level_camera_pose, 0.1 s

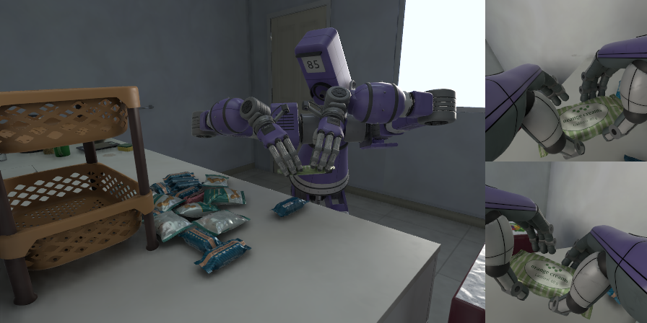R 124 224 725, 43 85 -29, -6 -29 -95, 50, tips 16 12 124, 21 77 125, 4 76 126, -13 76 122. L 171 217 720, -36 90 -24, 9 30 95, 67, tips 15 -5 124, 21 -87 125, 4 -88 125, -12 -88 122. Camera 1297, -1 27 96, 100 5 0
R531556431543585471494471405050t500500500i500500500m500500500r500500500 L543554430464590476509530595067t500500500i500500500m500500500r500500500

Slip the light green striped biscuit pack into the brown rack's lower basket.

R530556431543585471494471405035t499507500i500496500m500498499r500498500 L545550431464590476509530595087t500510500i500488500m500489500r500489500
